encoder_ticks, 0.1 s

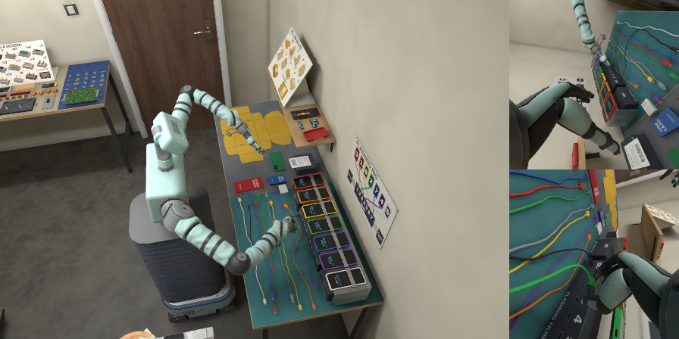R joints 62 61 -74 94 84 -26 -41, 568 -186 88, 55 -6 -83, 13 99 1, 5, tips 13 26 90, 15 50 92, 5 38 53. L joints 66 94 -63 127 95 -27 -27, 471 219 275, 59 -3 -81, -18 97 -17, 81, tips 13 10 103, 18 -89 104, 3 -90 105. Torso joints 279. Base. Camera 242 -1133 1635, 10 66 -75, 98 -19 -3
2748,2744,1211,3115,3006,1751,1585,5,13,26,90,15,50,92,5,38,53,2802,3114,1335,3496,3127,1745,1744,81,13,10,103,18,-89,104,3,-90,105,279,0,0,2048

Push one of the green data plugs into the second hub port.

2743,2679,1209,3025,3132,1766,1383,0,16,43,81,18,34,82,5,37,53,2802,3115,1335,3496,3127,1745,1743,81,13,10,103,18,-89,104,3,-90,105,279,0,0,2048
